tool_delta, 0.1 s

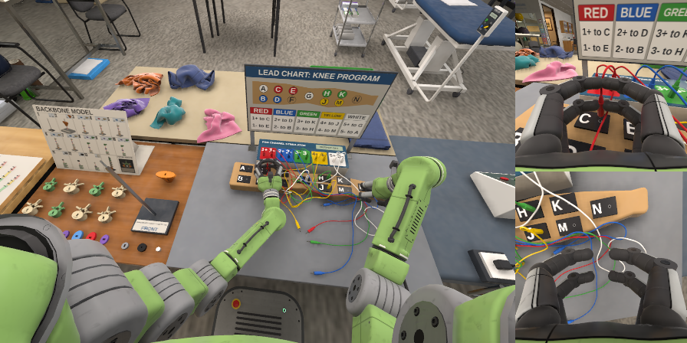R 409 648 342, 8 97 25, 96 0 -29, 20, tips 19 -17 131, 18 18 131, -18 18 131, -18 -18 130. L 40 677 529, -6 0 100, 100 0 6, 0, tips 18 6 131, 18 -5 130, -18 -9 129, -18 10 129. Base. Camera 1543, 0 82 58, 100 0 0

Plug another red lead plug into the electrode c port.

R500500500500500500499t500500500i500500500m500500500r500500500 L497500500t500482485i500527478m500526481r500474481 B500500500
